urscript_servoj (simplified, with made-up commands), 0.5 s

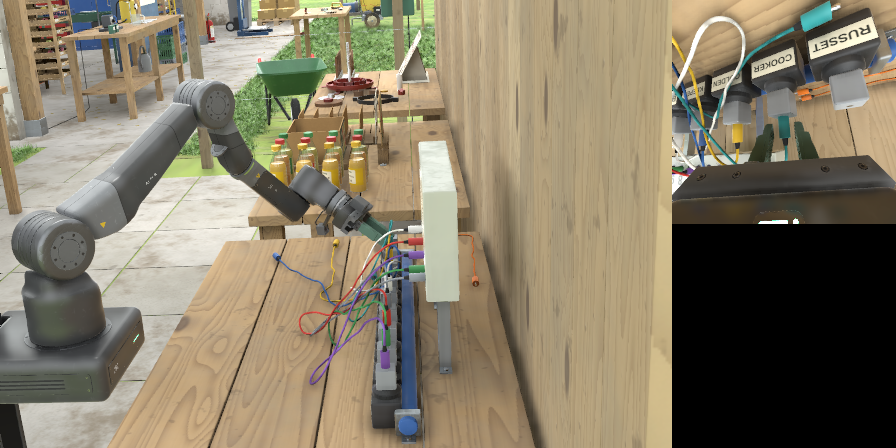R joints -49 69 65 -76 54 -57, 673 426 124, 79 -28 -55, 34 94 1, 28. Torso joints 504. Base. Camera 742 -1509 794, -9 95 -31, 100 7 -7
servoj([-0.8639, 1.1994, 1.1287, -1.3253, 0.9345, -0.9924])
rq_move(189)
set_torso([0.504])
set_base([0.000, 0.000, 0.0000])

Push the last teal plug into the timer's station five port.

servoj([-0.9031, 1.1502, 1.1752, -1.2954, 0.9491, -0.9923])
